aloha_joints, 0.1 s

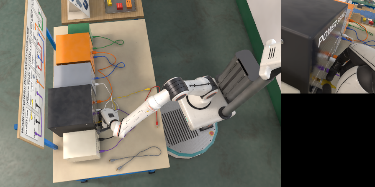R joints -8 40 94 138 -61 -10, 739 -73 109, 40 -6 -92, -14 -99 1, 1, tips 25 50 155, 26 80 157, 9 65 88, -15 61 79, -32 59 72. Torso joints 584. Base. Camera 666 408 1683, -15 -35 -93, -94 33 3
[-0.132, 0.703, 1.640, 2.416, -1.064, -0.175, 0.00, 0.025, 0.050, 0.155, 0.026, 0.080, 0.157, 0.009, 0.065, 0.088, -0.015, 0.061, 0.079, -0.032, 0.059, 0.072, 0.584, 0.000, 0.000, 0.000]

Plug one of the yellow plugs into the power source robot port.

[-0.133, 0.711, 1.628, 2.421, -1.068, -0.180, 0.00, 0.028, 0.063, 0.149, 0.028, 0.068, 0.151, 0.009, 0.065, 0.089, -0.015, 0.061, 0.079, -0.031, 0.059, 0.072, 0.584, 0.000, 0.000, 0.000]
